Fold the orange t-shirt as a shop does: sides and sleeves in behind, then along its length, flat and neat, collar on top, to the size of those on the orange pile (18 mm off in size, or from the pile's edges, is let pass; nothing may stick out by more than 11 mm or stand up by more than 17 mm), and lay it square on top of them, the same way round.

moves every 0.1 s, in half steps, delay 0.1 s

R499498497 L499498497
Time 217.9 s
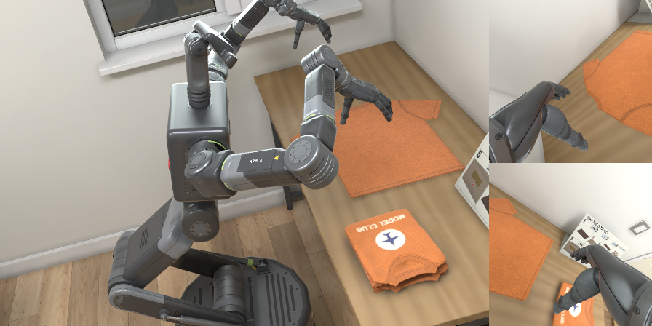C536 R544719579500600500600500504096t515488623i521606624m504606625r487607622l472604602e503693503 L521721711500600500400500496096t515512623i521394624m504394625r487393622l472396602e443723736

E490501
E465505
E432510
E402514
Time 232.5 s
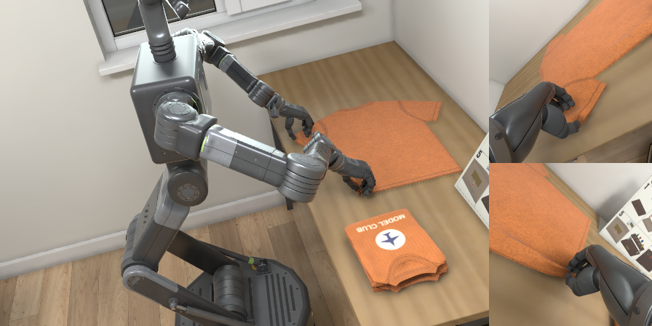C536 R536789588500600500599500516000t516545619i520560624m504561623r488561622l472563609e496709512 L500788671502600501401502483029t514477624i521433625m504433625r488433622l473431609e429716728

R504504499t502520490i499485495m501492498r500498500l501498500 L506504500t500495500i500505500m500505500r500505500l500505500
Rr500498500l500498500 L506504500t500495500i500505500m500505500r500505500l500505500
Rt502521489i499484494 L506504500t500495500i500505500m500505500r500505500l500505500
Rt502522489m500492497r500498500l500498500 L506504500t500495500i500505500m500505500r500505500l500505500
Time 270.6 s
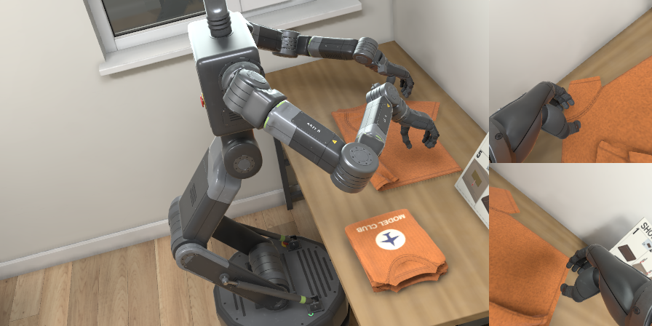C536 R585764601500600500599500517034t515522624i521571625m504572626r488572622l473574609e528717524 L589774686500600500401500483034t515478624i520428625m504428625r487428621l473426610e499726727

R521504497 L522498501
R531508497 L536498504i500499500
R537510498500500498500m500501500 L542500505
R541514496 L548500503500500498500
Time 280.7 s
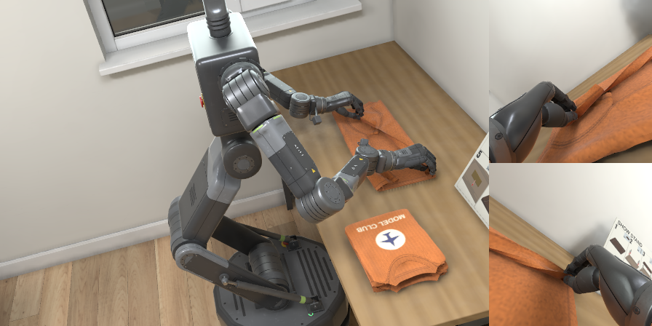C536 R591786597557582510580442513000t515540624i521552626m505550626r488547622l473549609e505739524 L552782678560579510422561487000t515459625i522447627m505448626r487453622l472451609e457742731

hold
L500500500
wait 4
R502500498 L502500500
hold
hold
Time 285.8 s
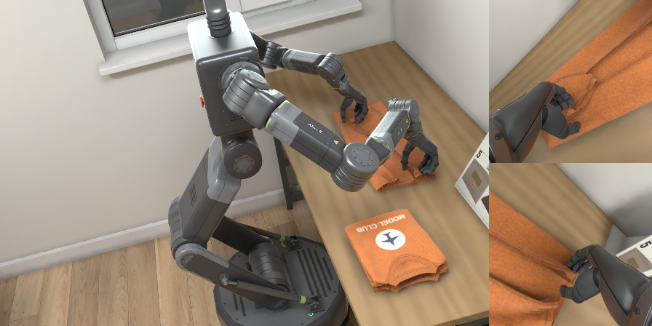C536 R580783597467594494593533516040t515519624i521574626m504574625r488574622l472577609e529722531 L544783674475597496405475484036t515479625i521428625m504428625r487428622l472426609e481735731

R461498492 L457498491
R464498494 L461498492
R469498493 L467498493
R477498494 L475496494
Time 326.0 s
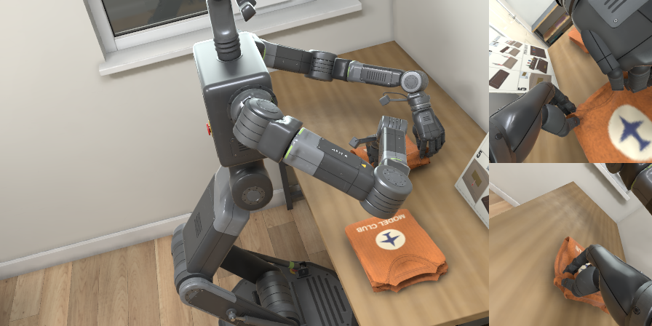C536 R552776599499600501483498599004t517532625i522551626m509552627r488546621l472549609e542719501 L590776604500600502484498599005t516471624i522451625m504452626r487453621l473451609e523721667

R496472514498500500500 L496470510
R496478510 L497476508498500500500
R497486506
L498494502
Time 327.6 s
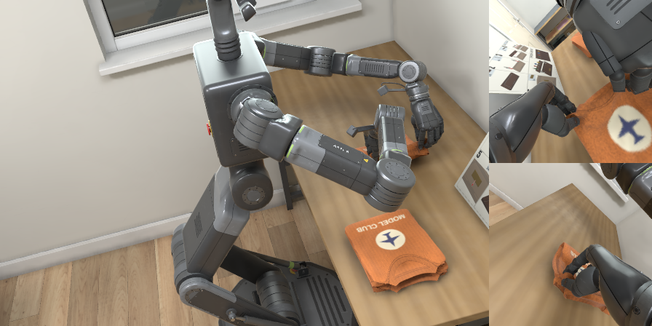C536 R552769602499600500483500599004t517532625i522551626m509552627r488546621l472549609e544716503 L590769606500600500484500599005t516471624i522451625m504452626r487453621l473451609e523719670

R496462515 L496462515
R495456519500500498500 L495456517
R495452521 L497452520
R495446521 L497446520e502472523
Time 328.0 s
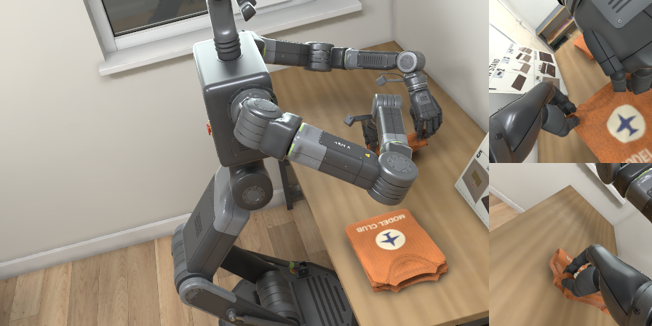C536 R551762606500600500484500599004t517532625i522551626m509552627r488546621l472549609e546714505 L589762609500600500484500599005t516471624i522451625m504452626r487453621l473451609e523717673

R494444523 L497442522
R494440525e521468524 L494438523
R494440523 L494440523
R495438521 L495440521
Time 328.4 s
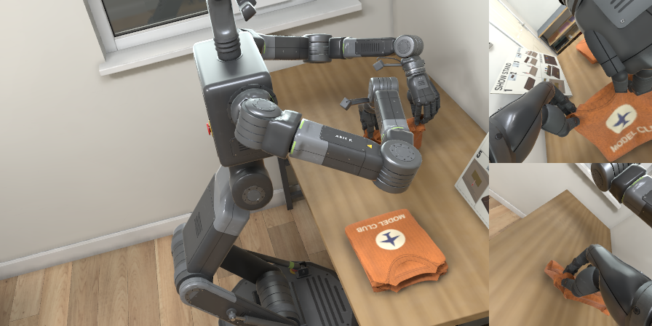C536 R551751610500600500484500599004t517532625i522551626m509552627r488546621l472549609e550709510 L588751614500600500484500599005t516471624i522451625m504452626r487453621l473451609e523712678

R495440521 L495442519
R495442519 L495442519
R495448519 L495446517
R496452515 L495452517
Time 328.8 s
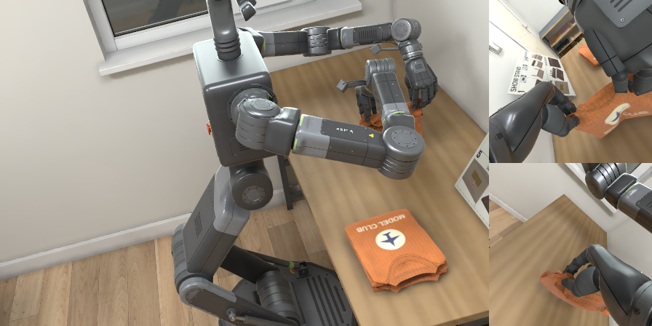C536 R550740615500600499484501599004t517532625i522551626m509552627r488546621l472549609e553703514 L588739618500600500484500599005t516471624i522451625m504452626r487453621l473451609e523707682

R496458514 L496460514
R496466510 L496466510
R497474508 L497472508
R497482504 L497482504
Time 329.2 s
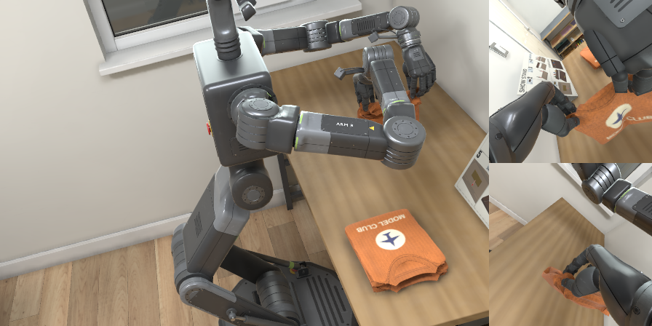C536 R550732617500600499484501599004t517532625i522551626m509552627r488546621l472549609e555699518 L587732621500600500484500599005t516471624i522451625m504452626r487453621l473451609e523703684

hold
hold
hold
hold
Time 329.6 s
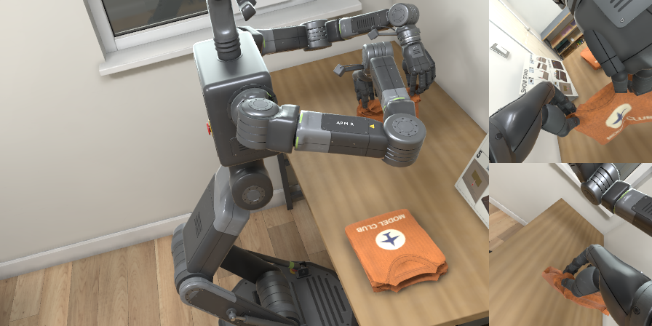C536 R550731618500600499484501599004t517532625i522551626m509552627r488546621l472549609e555698519 L587731621500600500484500599005t516471624i522451625m504452626r487453621l473451609e523702684

hold
L498498498
hold
hold
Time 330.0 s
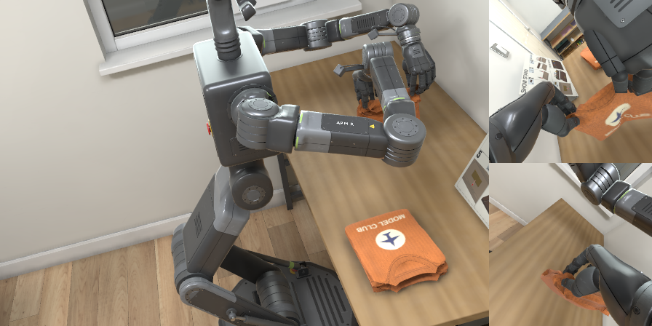C536 R550731618500600500484500599004t517532625i522551626m509552627r488546621l472549609e555698519 L587731621500600500484500599005t516471624i522451625m504452626r487453621l473451609e523702684

hold
hold
hold
hold
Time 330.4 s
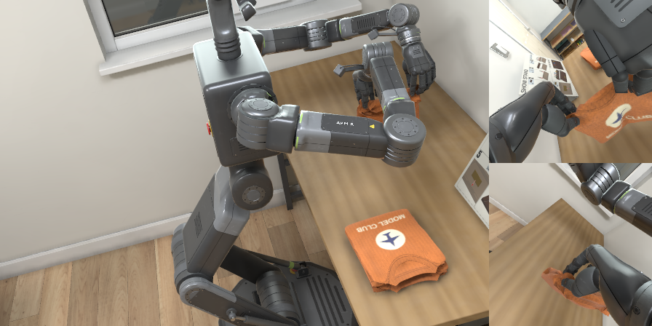C536 R550731618500600500484500599004t517532625i522551626m509552627r488546621l472549609e555698519 L587731621500600500484500599005t516471624i522451625m504452626r487453621l473451609e523702684

hold
hold
hold
hold
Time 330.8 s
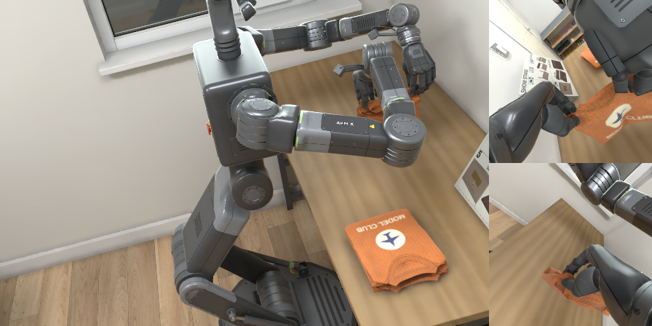C536 R550731618500600500484500599004t517532625i522551626m509552627r488546621l472549609e555698519 L587731621500600500484500599005t516471624i522451625m504452626r487453621l473451609e523702684

hold
B498496500
B492487500
B486476500
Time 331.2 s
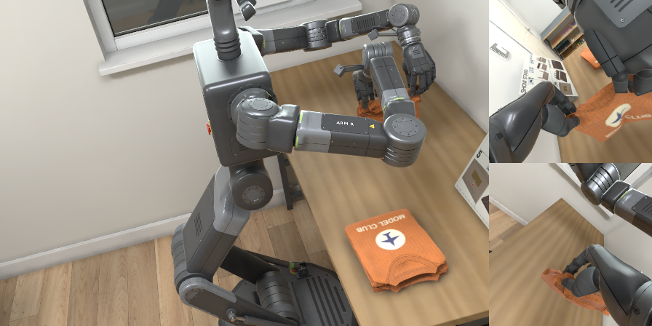C536 R549731617500600499484501599004t517532625i522551626m509552627r488546621l472549609e555698518 L587731620500600500484500599005t516471624i522451625m504452626r487453621l473451609e523702683

B480466500
B476458500
B472451501
B469447501
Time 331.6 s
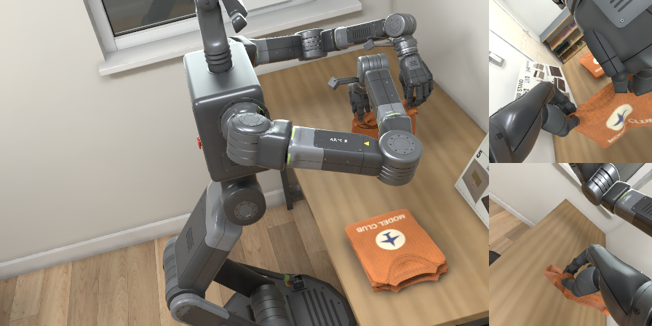C536 R542731599500600500484500599004t517532625i522551626m509552627r488546621l472549609e549698502 L580731602500600500484500599005t516471624i522451625m504452626r487453621l473451609e518702668

B468445500
B468445500
B470449501
B472453501
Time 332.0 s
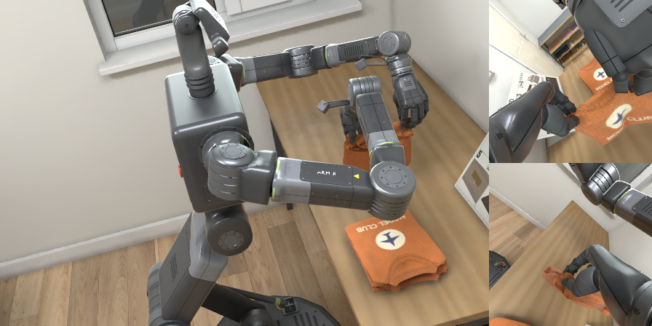C536 R533731573500600500484500599004t517532625i522551626m509552627r488546621l472549609e540698478 L570731576500600500484500599005t516471624i522451625m504452626r487453621l473451609e508702643

B477460500
B482468500
R499500506 B487478500
B493489500
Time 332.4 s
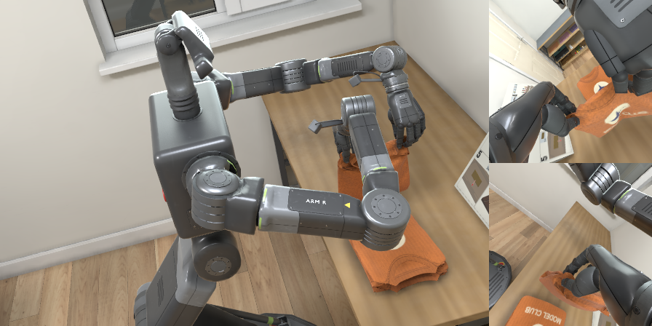C536 R526731555500600500484500599004t517532625i522551626m509552627r488546621l472549609e533698458 L564731558500600501484499599005t516471624i522451625m504452626r487453621l473451609e501702623

hold
hold
hold
hold
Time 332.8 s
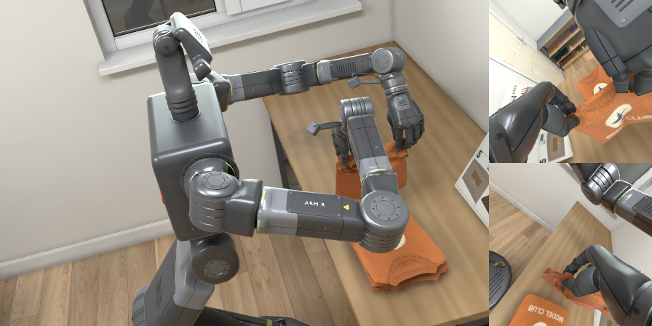C536 R526731555500600499484501599004t517532625i522551626m509552627r488546621l472549609e531698456 L563731558500600500483500599005t516471624i522451625m504452626r487453621l473451609e499702620

hold
hold
hold
hold
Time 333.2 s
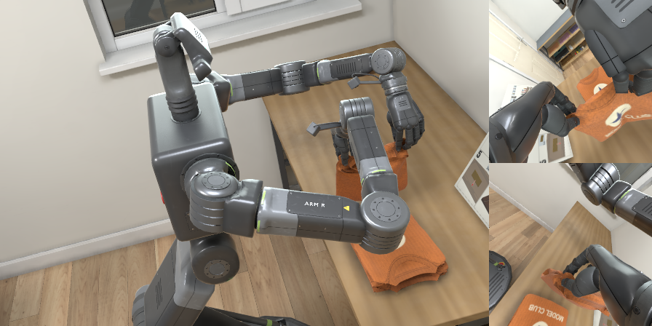C536 R525731554500600500484500599004t517532625i522551626m509552627r488546621l472549609e531698455 L563731557500600500484500599005t516471624i522451625m504452626r487453621l473451609e499702620

hold
hold
hold
hold
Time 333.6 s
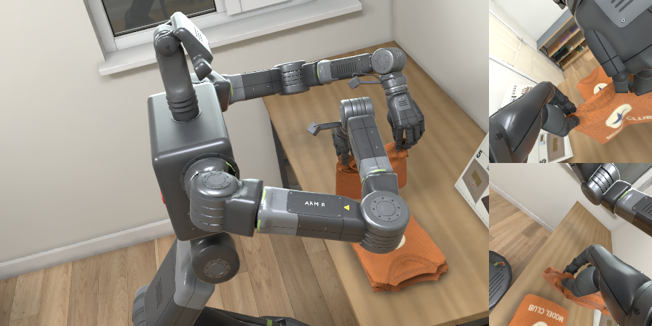C536 R525731554500600499484501599004t517532625i522551626m509552627r488546621l472549609e531698455 L563731557500600500484500599005t516471624i522451625m504452626r487453621l473451609e499702620

R497498491 L497498491
R497498483 L496498485
R498500477 L497500479
R496500473 L496500475
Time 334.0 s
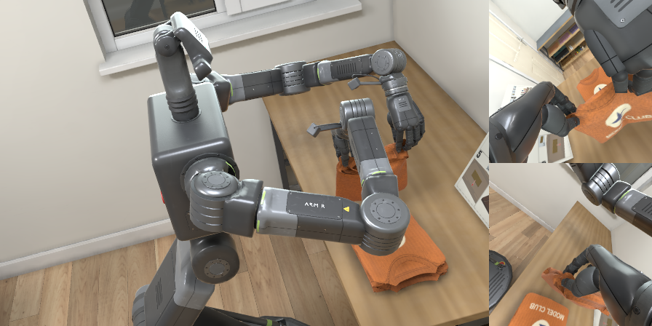C536 R525731552500600500484500599004t517532625i522551626m509552627r488546621l472549609e531698454 L563731556500600500484500599005t516471624i522451625m504452626r487453621l473451609e499703619

R497502471 L496502473
R497502469 L497502471
R497506467 L497504471
R497508467 L499508469
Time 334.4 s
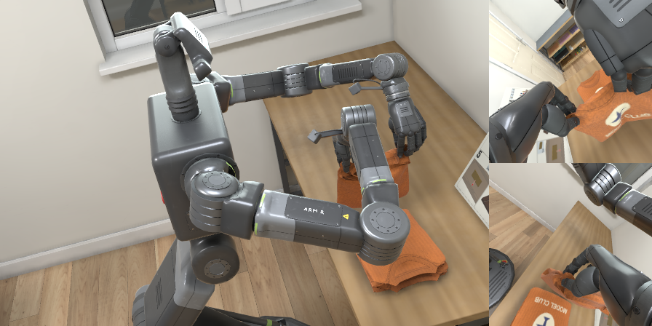C536 R525732547500600500484500599004t517532625i522551626m509552627r488546621l472549609e530699448 L563732550500600500484500599005t516471624i522451625m504452626r487453621l473451609e501703617

R499512469 L499512469
R501516470 L499518469
R501524470 L501524470
R501528470 L501530470
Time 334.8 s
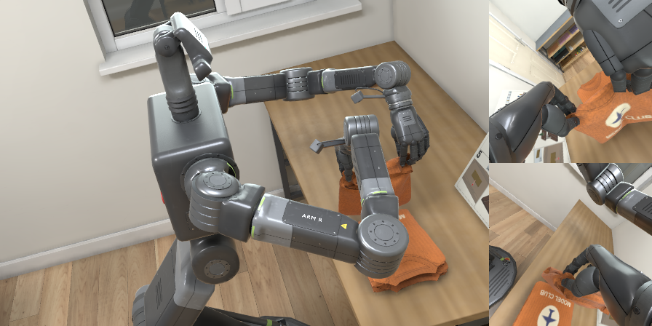C536 R526735540500600500484500599004t517532625i522551626m509552627r488546621l472549609e528701442 L563735544500600500484500599005t516471624i522451625m504452626r487453621l473451609e502705614

R501532468 L501530466
R502532464500500500500 L504532464
R505532458 L504532460
R505532456 L505530458
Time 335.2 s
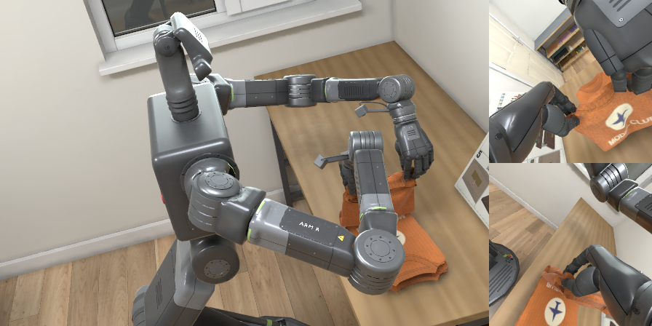C536 R526741534500600500484500599004t517532625i522551626m509552627r488546621l472549609e524704435 L564742537500600500484500599005t516471624i522451625m504452626r487453621l473451609e504708609

R505532456 L505530456
R507532457 L507532457
R506534461 L506534461
R506536462 L506536464
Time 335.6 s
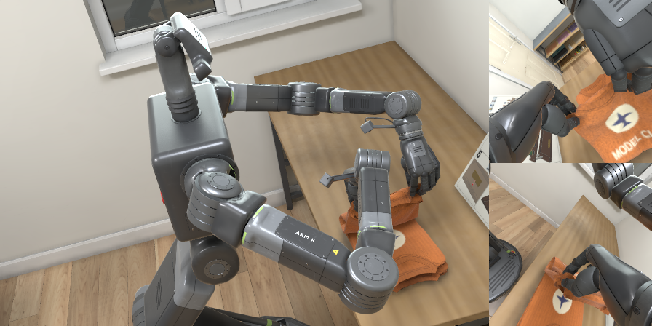C536 R528748525500600500483500599004t517532625i522551626m509552627r488546621l472549609e519706427 L566748529500600500484500599005t516471624i522451625m504452626r487453621l473451609e505710602

R505538468 L507536469
R505540470 L507538471
R504540472 L504538472
R504540476 L504540476
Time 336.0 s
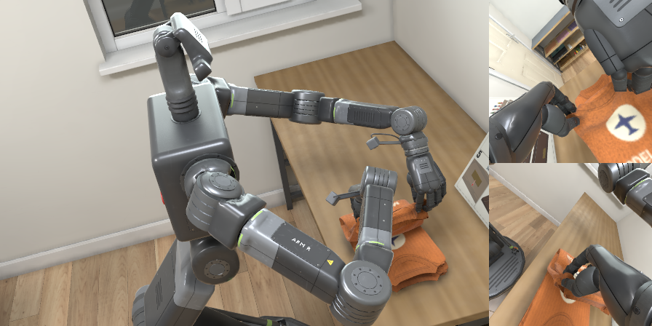C536 R530756518500600500483500599004t517532625i522551626m509552627r488546621l472549609e515708422 L568756522500600500484500599005t516471624i522451625m504452626r487453621l473451609e506713595

R504536478e486504486 L503536480
R503534482e488502486 L503534482
R503530484 L503528484
R502528486 L502526486
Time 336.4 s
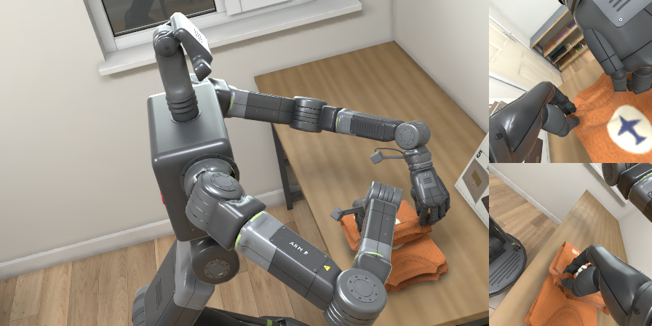C536 R531764514500600500483500599004t517532625i522551626m509552627r488546621l472549609e512710419 L569764517500600500484500599005t516471624i522451625m504452626r487453621l473451609e506715589

R502522488 L502522490
R499520492 L499522492
R501518494 L501518494
R501516494 L499514494
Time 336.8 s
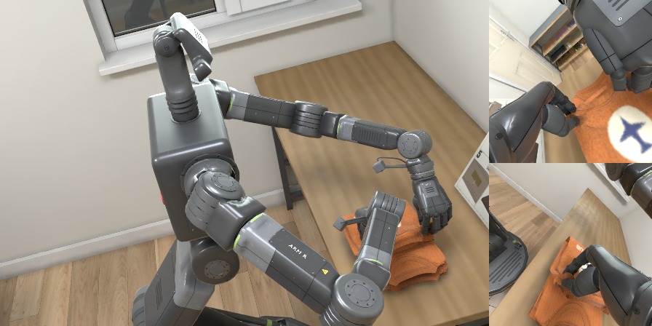C536 R532769511500600500483500599004t517532625i522551626m509552627r488546621l472549609e510711417 L569769515500600500484500599005t516471624i522451625m504452626r487453621l473451609e506717585

R499514494 L501512496
R499510496 L499510496
R498506500
L498500500
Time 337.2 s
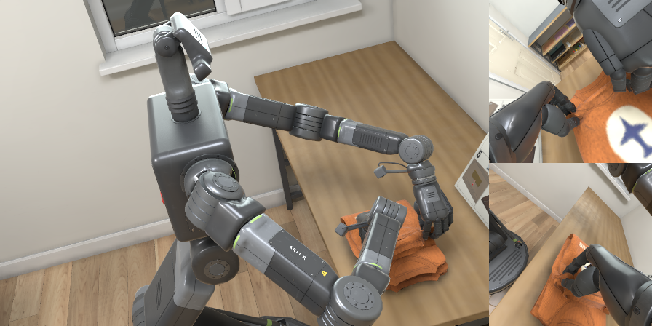C536 R532772510500600500483500599004t517532625i522551626m509552627r488545621l472549609e509712417 L570772514500600500484500599005t516471624i522451625m504452626r487453621l473451609e506718583

hold
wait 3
L497498504
R498496502
hold
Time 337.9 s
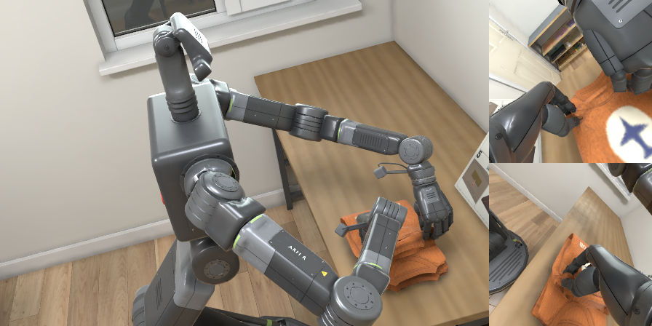C536 R532772510500600500483500599004t517532625i522551626m509552627r488545621l472549609e509712417 L570772514500600500484500599005t516471624i522451625m504452626r487453621l473451609e506718582

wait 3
L500494500
R498494500 L500492498e504492501
R498492498 L499490494498500498500e506488501
R499494496 L499492494e506488499
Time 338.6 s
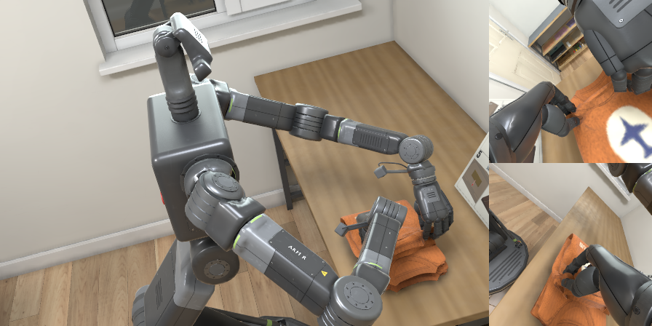C536 R532772510500600500483500599004t517532625i522551626m509552627r488545621l472549609e509712417 L570771514500600500484500599005t516471624i522451625m504452626r487453621l473451609e506717582

R501496496 L501494492e507486493
R501500496 L501500492e508488491
R501500496 L499500492e508492491
R499502496 L499502494e505492493
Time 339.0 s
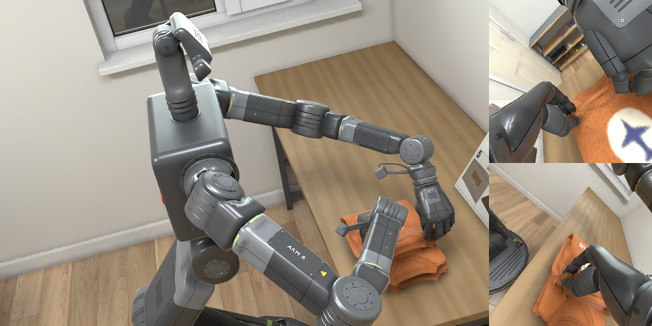C536 R532771509500600500483500599004t517532625i522551626m509552627r488545621l472549609e509711416 L570771512501600500484500599005t516471624i522451625m504452626r487453621l473451609e507715582

hold
hold
hold
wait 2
R497494504496500499500 L497492504496500499500
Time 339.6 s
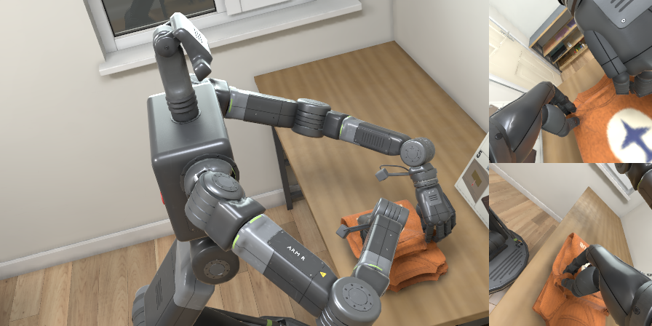C536 R533772508500600500483500599004t517532625i522551626m509552627r488545621l472549609e508711416 L570772511501600500484500599005t516471624i522451625m504452626r487453621l473451609e508714581

R497488506490500498500 L497488506490500500500
R496484510485500495500 L497484508484500499500
R496484510481500495500 L496484510480500497500
R496484510476500496500 L496484512476500496500
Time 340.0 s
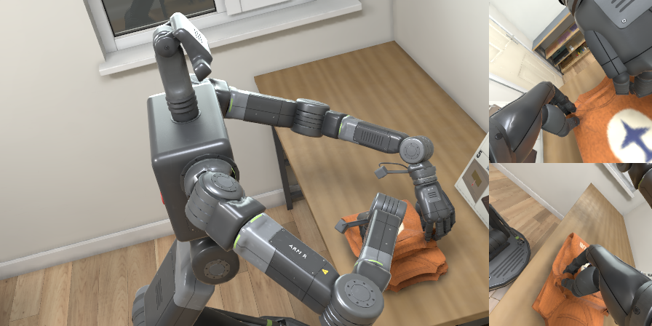C536 R532770509501600494484506598004t517532625i522551626m509551627r488545621l472549609e510711418 L570770511501600494484506598005t516471624i522451625m504451626r487453621l473451609e507715584

R496486510474500496500 L496486510472500496500
R496488510474500496500 L499490508472500496500
R497492508474500496500 L497492508476500496500
R497494506478500496500 L497494506480500497500
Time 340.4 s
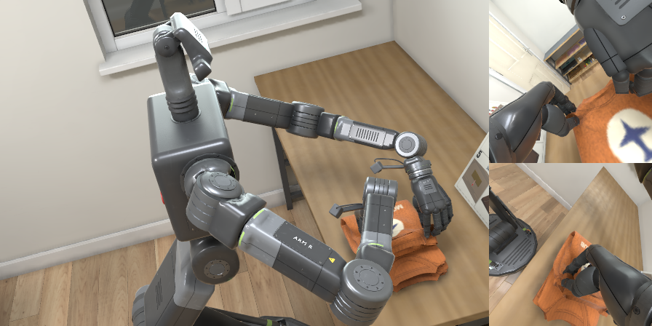C536 R532768510504597478484522596004t517532625i522551626m509551626r488545620l472549609e516709424 L570768512504597477484523596005t516471624i522451625m503451626r487453621l473451609e503720590

R497496506484500497500 L497496506484500497500
R497496504490500498500
L500498502496498499500
hold
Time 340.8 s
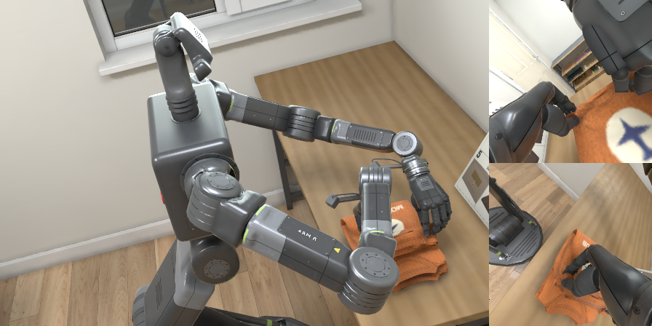C536 R532767510506594467484533593004t517532625i522550626m509551626r488545620l472549609e520708429 L570767513506594467484534593005t516470624i522451625m503451627r487453621l473451609e501724591

L498498502
hold
hold
R498502502 L498502500
R498508502 L496506499500502500500
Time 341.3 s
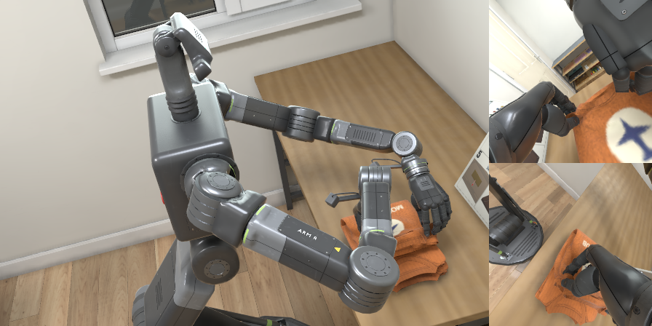C536 R532767510506594467484534593004t517532625i522550626m509551626r488545620l472549609e520708429 L570767513506594467484534593005t516470624i522451625m503451627r487453621l473451609e501724591

R498510500 L496508499
R498510500 L498510500
R498510500 L498510500
R498510500502500500500 L498510500502500500500
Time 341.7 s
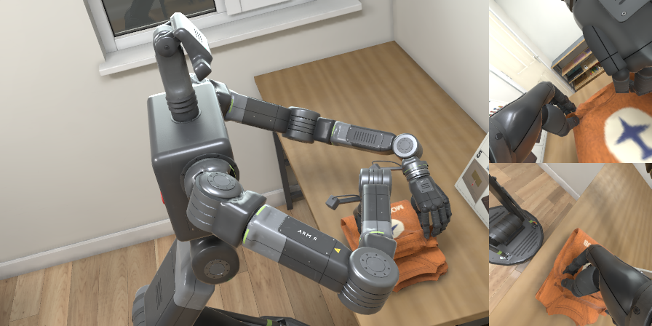C536 R532769510506594467484534593004t517532625i522550626m509551626r488545620l472549609e519709430 L570769513505594467484534593005t516470624i522451625m503451627r487453621l473451609e500725590

R498510500 L498508500
R498510498502500500500 L498508500
R498512498504500501500 L498510498502500500500
R498510498504502501500 L498510498504500501500
